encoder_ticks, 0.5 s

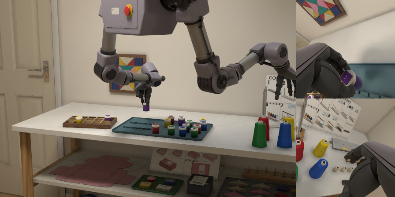R joints 18 0 95 0 -76 0, 576 -268 263, 0 0 -100, 100 0 0, 96, tips 15 -12 123, 26 105 124, 5 106 125, -16 106 122, -40 102 103. L joints -3 19 85 -18 -71 78, 406 495 123, 0 0 -100, -34 -94 0, 31, tips 15 -25 124, 23 -71 126, 5 -70 125, -12 -43 55, -28 -40 51. Torso joints 738. Base. Camera -960 -1298 610, 60 78 -20, 79 -61 0
2254,2043,3132,2043,1179,2048,96,15,-12,123,26,105,124,5,106,125,-16,106,122,-40,102,103,2009,2259,3014,1844,1246,2932,31,15,-25,124,23,-71,126,5,-70,125,-12,-43,55,-28,-40,51,738,0,0,2048

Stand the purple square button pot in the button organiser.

2253,2042,3132,2042,1180,2047,96,15,-12,123,26,105,124,5,106,125,-16,106,122,-40,102,103,1936,2396,3008,1971,1163,3160,16,16,-36,121,22,-65,124,5,-64,124,-12,-42,56,-27,-40,51,738,0,0,2048
